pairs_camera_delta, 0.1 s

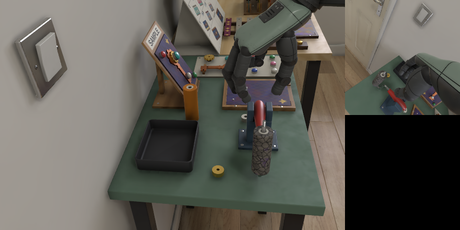R 168 -49 623, 10 80 59, -99 13 -1, 43, tips 19 25 149, 31 87 150, 8 87 150, -13 48 79. Base. Camera 530, -10 -81 -58

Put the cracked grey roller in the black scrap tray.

position x=-2 y=+25 z=-35 rotation rx=-0.4 ry=-0.1 rz=-0.1 grip=+1 thumb thumb_x=+0 thumb_y=+0 thumb_z=+0 index index_x=+0 index_y=+0 index_z=+0 middle middle_x=+0 middle_y=-1 middle_z=+0 ring ring_x=+0 ring_y=+0 ring_z=-1 | base forward=+0 left=+0 turn_left=+0.0
